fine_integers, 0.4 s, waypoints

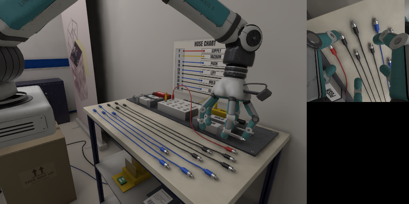R 560 -333 103, -22 0 -98, -30 95 6, 101, tips 0 -63 147, 54 -17 147, 33 45 146, -33 46 146, -53 -17 146. Base. Camera 130 -552 324, 59 75 -30, 79 -62 -1
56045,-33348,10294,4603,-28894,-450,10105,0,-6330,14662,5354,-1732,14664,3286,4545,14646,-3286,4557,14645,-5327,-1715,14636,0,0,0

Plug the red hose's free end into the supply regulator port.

57027,-32999,10369,4605,-28893,-458,6810,0,-4865,14662,3610,-1183,14670,2173,3007,14652,-2171,3010,14651,-3575,-1173,14642,9,0,0
